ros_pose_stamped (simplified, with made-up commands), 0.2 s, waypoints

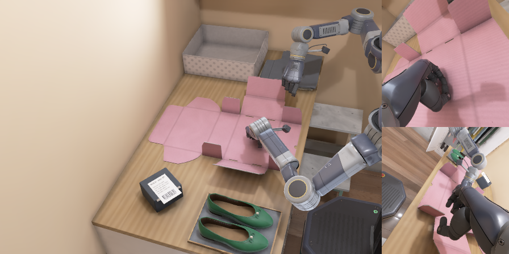R 387 -176 950, 1 -1 -100, 7 100 -1, 14, tips 17 27 106, 18 68 108, 6 44 74, -10 41 66, -22 39 59. L 494 8 796, 1 -1 -100, -32 95 -2, 0, tips 18 -40 104, 20 -50 105, 7 -45 63, -11 -43 56, -22 -42 51. Base. Camera 288 1150 2009, 30 -66 -69, -94 -33 -9
right_pose: {position: {x: 0.3869, y: -0.1756, z: 0.9498}, orientation: {x: 0.034, y: 0.999, z: -0.005, w: 0.003}}
right_gripper: {position: 0.0140}
right_thumb: {thumb_x: 0.0173, thumb_y: 0.0265, thumb_z: 0.1064}
right_index: {index_x: 0.0175, index_y: 0.0676, index_z: 0.1075}
right_middle: {middle_x: 0.0065, middle_y: 0.0435, middle_z: 0.0738}
right_ring: {ring_x: -0.0102, ring_y: 0.0407, ring_z: 0.0661}
right_little: {little_x: -0.0217, little_y: 0.0393, little_z: 0.0595}
left_pose: {position: {x: 0.4944, y: 0.0076, z: 0.7964}, orientation: {x: -0.163, y: 0.987, z: -0.007, w: 0.003}}
left_gripper: {position: 0.0000}
left_thumb: {thumb_x: 0.0176, thumb_y: -0.0396, thumb_z: 0.1042}
left_index: {index_x: 0.0198, index_y: -0.0499, index_z: 0.1051}
left_middle: {middle_x: 0.0067, middle_y: -0.0447, middle_z: 0.0633}
left_ring: {ring_x: -0.0105, ring_y: -0.0428, ring_z: 0.0561}
left_little: {little_x: -0.0223, little_y: -0.0423, little_z: 0.0511}
base: {forward: 0.0000, left: 0.0000, turn_left: 0.000}

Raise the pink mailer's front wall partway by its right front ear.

right_pose: {position: {x: 0.3735, y: -0.1542, z: 0.9146}, orientation: {x: 0.029, y: 1.000, z: -0.003, w: 0.001}}
right_gripper: {position: 0.0141}
right_thumb: {thumb_x: 0.0168, thumb_y: 0.0259, thumb_z: 0.1066}
right_index: {index_x: 0.0179, index_y: 0.0668, index_z: 0.1075}
right_middle: {middle_x: 0.0065, middle_y: 0.0438, middle_z: 0.0732}
right_little: {little_x: -0.0214, little_y: 0.0394, little_z: 0.0596}
left_pose: {position: {x: 0.4931, y: 0.0097, z: 0.7818}, orientation: {x: -0.162, y: 0.987, z: 0.003, w: 0.001}}
left_thumb: {thumb_x: 0.0192, thumb_y: -0.0512, thumb_z: 0.0992}
left_index: {index_x: 0.0215, index_y: -0.0403, index_z: 0.1008}
left_middle: {middle_x: 0.0067, middle_y: -0.0447, middle_z: 0.0639}
left_ring: {ring_x: -0.0106, ring_y: -0.0426, ring_z: 0.0568}
left_little: {little_x: -0.0219, little_y: -0.0423, little_z: 0.0509}
